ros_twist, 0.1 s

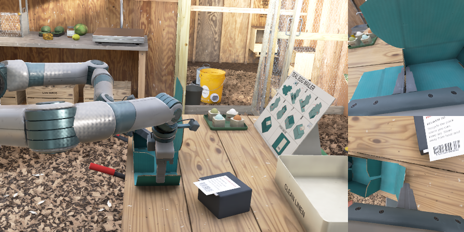R 638 -266 913, 2 30 -95, -6 -95 -30, 0. L 690 79 875, 81 -6 -58, -7 -100 0, 3. Base. Camera 443 -1368 1510, 19 92 -33, 98 -19 5

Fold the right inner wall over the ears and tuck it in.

right_twist: {linear: {x: 0.005, y: 0.095, z: 0.119}, angular: {x: 0.31, y: -0.01, z: -0.01}}
right_gripper: {position: 0.000}
left_twist: {linear: {x: 0.003, y: 0.003, z: -0.003}, angular: {x: 0.00, y: 0.00, z: 0.00}}
left_gripper: {position: 0.000}
cmd_vel: {linear: {x: 0.000, y: 0.000}, angular: {z: 0.00}}
